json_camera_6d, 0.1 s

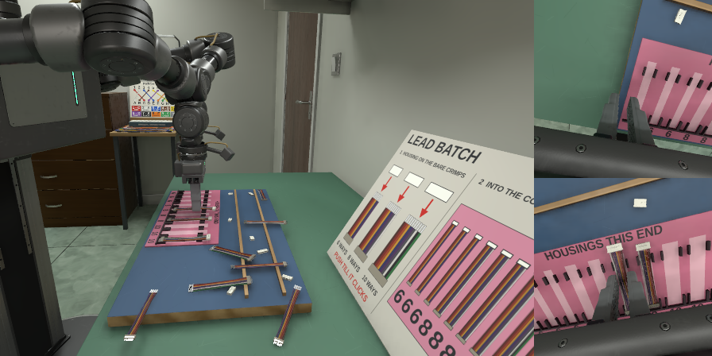R -177 67 789, -1 96 29, 13 29 -95, 13. L -226 1 972, -2 96 28, 13 28 -95, 13. Camera 339, 2 -96 -28
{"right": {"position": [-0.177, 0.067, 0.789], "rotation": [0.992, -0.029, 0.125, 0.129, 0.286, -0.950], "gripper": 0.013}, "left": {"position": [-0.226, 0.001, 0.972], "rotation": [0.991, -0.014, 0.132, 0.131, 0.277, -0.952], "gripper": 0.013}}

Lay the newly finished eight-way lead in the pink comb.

{"right": {"position": [-0.186, 0.072, 0.789], "rotation": [0.992, -0.023, 0.127, 0.128, 0.285, -0.950], "gripper": 0.000}, "left": {"position": [-0.226, 0.000, 0.972], "rotation": [0.991, -0.014, 0.132, 0.131, 0.277, -0.952], "gripper": 0.013}}
